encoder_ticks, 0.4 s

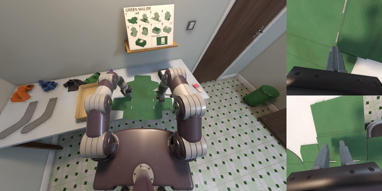R joints -8 47 34 83 -57 14 -27, 481 -177 836, 16 -18 -97, -99 -2 -16, 28. L joints 1 65 25 54 27 43 -21, 539 131 829, -6 -31 -95, -3 95 -31, 0. Torso joints 785. Base. Head 0 57. Camera 14 0 1647, 54 0 -84, 0 -100 0
1960,2584,2440,2988,1397,2207,1743,28,2063,2786,2337,2658,2354,2541,1811,0,785,0,0,2048,2049,2697

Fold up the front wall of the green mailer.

1813,2226,2981,2819,1121,2222,2176,56,1976,2813,2331,2638,2479,2602,1820,0,785,0,0,2048,2051,2698
